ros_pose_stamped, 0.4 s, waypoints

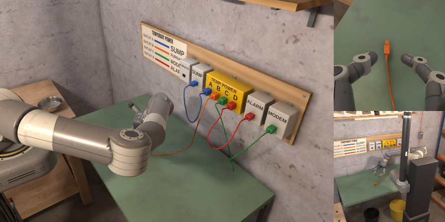R 513 152 127, -24 59 -77, 91 42 4, 41, tips 0 -33 176, 30 123 158, 0 31 178, -30 125 157. Camera 150 -733 887, 44 70 -57, 84 -54 -1
pose: {position: {x: 0.5125, y: 0.1516, z: 0.1266}, orientation: {x: -0.501, y: -0.796, z: -0.196, w: 0.275}}
gripper: {position: 0.0414}
thumb: {thumb_x: 0.0000, thumb_y: -0.0334, thumb_z: 0.1758}
index: {index_x: 0.0303, index_y: 0.1235, index_z: 0.1581}
middle: {middle_x: 0.0000, middle_y: 0.0314, middle_z: 0.1782}
ring: {ring_x: -0.0303, ring_y: 0.1246, ring_z: 0.1571}

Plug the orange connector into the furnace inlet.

pose: {position: {x: 0.4957, y: 0.1857, z: 0.0220}, orientation: {x: -0.509, y: -0.811, z: -0.162, w: 0.241}}
gripper: {position: 0.0415}
thumb: {thumb_x: 0.0000, thumb_y: -0.0333, thumb_z: 0.1759}
index: {index_x: 0.0303, index_y: 0.1263, index_z: 0.1553}
middle: {middle_x: 0.0000, middle_y: 0.0319, middle_z: 0.1784}
ring: {ring_x: -0.0303, ring_y: 0.1239, ring_z: 0.1570}
